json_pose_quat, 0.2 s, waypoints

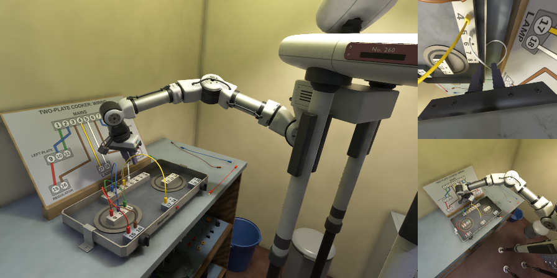R 619 480 109, 21 -32 -92, 72 69 -7, 19. Base. Camera -227 710 539, 77 -53 -35, -54 -84 9
{"arm": {"position": [0.619, 0.480, 0.109], "rotation": [0.164, 0.382, 0.903, -0.108], "gripper": 0.019}, "base": [0.000, 0.000, 0.000]}

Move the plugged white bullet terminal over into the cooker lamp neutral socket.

{"arm": {"position": [0.614, 0.484, 0.126], "rotation": [0.142, 0.314, 0.935, -0.086]}, "base": [0.000, 0.000, -0.001]}
